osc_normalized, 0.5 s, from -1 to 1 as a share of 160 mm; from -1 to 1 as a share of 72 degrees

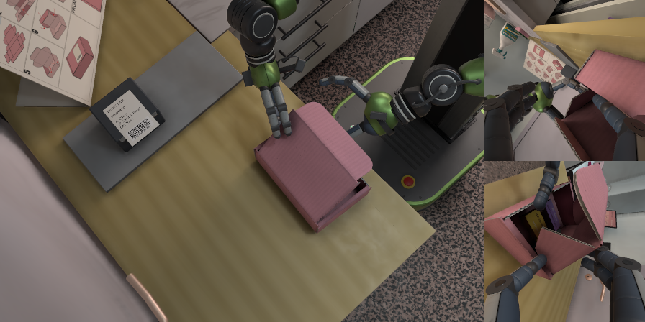R 525 -84 995, 38 80 -46, 22 41 89, 51, tips 0 -35 145, 12 33 146, -12 33 146. L 421 -59 983, 56 -81 -19, 65 57 -50, 87, tips 0 53 145, 12 -52 147, -12 -51 147. Base. Camera 773 222 1996, -13 -29 -95, -76 65 -9

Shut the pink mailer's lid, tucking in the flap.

[-0.037, -0.020, -0.045, 0.014, -0.035, -0.028, 0.19, 0.000, -0.006, 0.001, 0.000, 0.000, 0.000, 0.000, 0.000, 0.000, -0.130, 0.003, 0.163, 0.000, 0.000, 0.000, -0.67, 0.000, 0.008, -0.002, 0.000, 0.000, 0.000, 0.000, 0.000, 0.000, 0.000, 0.000, 0.000]
